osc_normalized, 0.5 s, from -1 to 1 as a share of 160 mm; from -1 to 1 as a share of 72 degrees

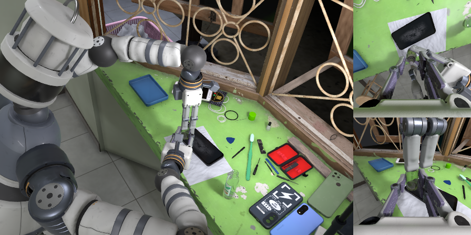R 479 -70 86, 70 68 -21, 69 -72 0, 29. L 484 -66 142, 0 0 -100, -35 -94 0, 33. Camera 41 -639 879, 40 57 -71, 84 -53 5

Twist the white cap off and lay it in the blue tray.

[0.000, 0.000, 0.000, 0.000, 0.000, 0.000, 0.99, -0.001, -0.002, -0.026, 0.000, 0.000, 0.000, 0.45]
